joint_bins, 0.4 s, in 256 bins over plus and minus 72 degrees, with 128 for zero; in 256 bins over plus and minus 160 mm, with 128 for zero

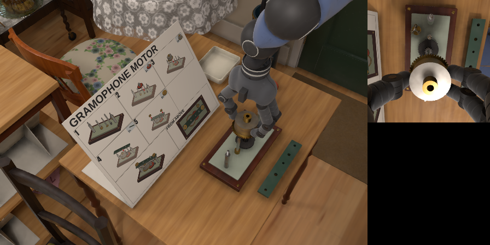R joints 132 24 -114 118 -67 30 -4, 627 -36 162, 1 0 -100, -99 -12 -1, 49, tips 0 -36 176, 15 35 178, -15 35 178. Torso joints 485. Base. Camera 361 431 882, 42 -40 -81, -73 -69 -4

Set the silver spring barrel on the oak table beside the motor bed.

134 144 121 135 124 128 116 57 128 128 128 128 128 128 128 128 128 128 128 128 128
